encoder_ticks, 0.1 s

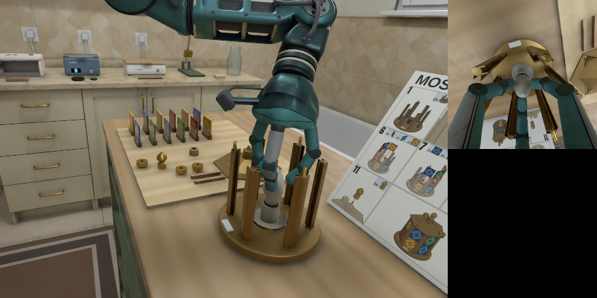R joints 48 44 46 -38 -104 -73, 366 -410 103, 0 1 -100, 94 35 0, 34, tips 0 -25 152, 22 13 152, -22 13 152. Torso joints 812. Base. Camera -6 -637 324, 68 63 -39, 70 -71 7
2590,2547,2569,1620,867,1221,34,0,-25,152,22,13,152,-22,13,152,812,0,0,2048

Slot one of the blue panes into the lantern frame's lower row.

2587,2528,2664,1601,831,1143,35,0,-26,152,22,13,152,-22,13,152,812,0,0,2048
